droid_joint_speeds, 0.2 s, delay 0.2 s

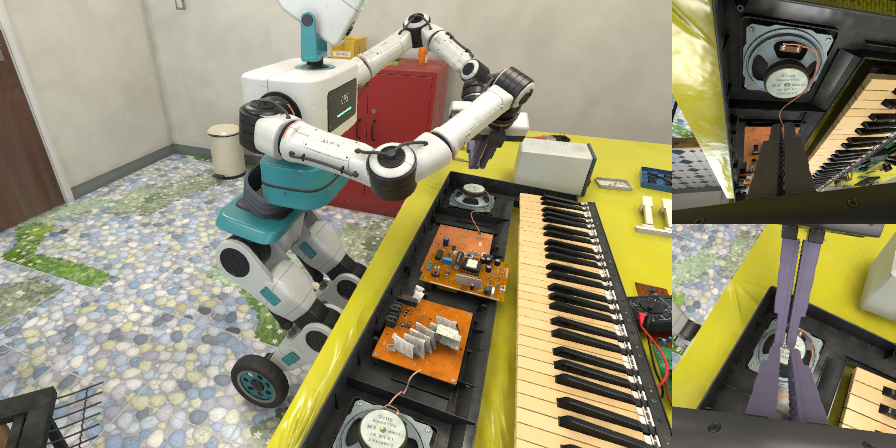R joints 81 14 -59 74 -81 91 -45, 490 56 141, -15 56 -82, 97 26 0, 11. L joints -48 134 46 108 142 -38 135, 480 91 123, 17 -63 -76, 97 26 0, 3. Torso joints 192. Base. Camera 506 -974 516, -32 81 -50, 93 36 0

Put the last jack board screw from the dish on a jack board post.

[-0.03, -0.01, -0.02, 0.02, -0.02, -0.04, 0.01, 0.92, 0.00, 0.00, 0.00, 0.00, 0.00, 0.00, 0.00, 0.95, 0.000, 0.000, 0.000, 0.00]
